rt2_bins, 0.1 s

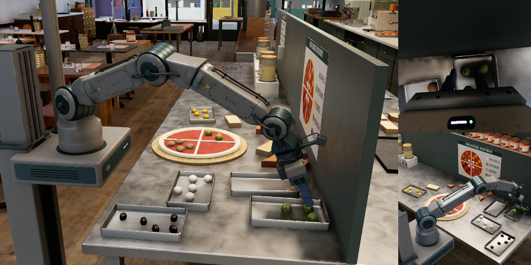R 785 -236 49, 43 0 -91, -1 -100 0, 40. Base. Camera 607 -1195 564, -11 94 -34, 99 12 0

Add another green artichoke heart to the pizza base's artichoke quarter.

0 129 127 127 128 128 128 162 128 128 128
